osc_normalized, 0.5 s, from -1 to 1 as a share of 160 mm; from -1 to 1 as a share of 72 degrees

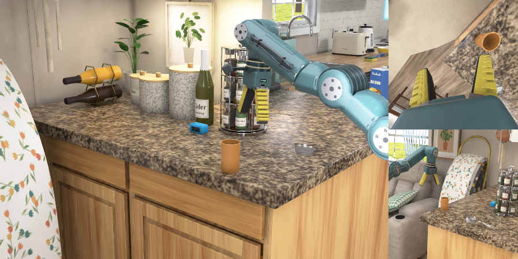R 72 489 1123, -8 4 -100, 50 87 0, 92. Base. Camera -1059 -300 1473, 72 64 -27, 66 -75 0

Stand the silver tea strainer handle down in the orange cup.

[0.127, -0.006, -0.006, 0.025, -0.038, 0.168, -1.00, 0.002, 0.000, 0.000]
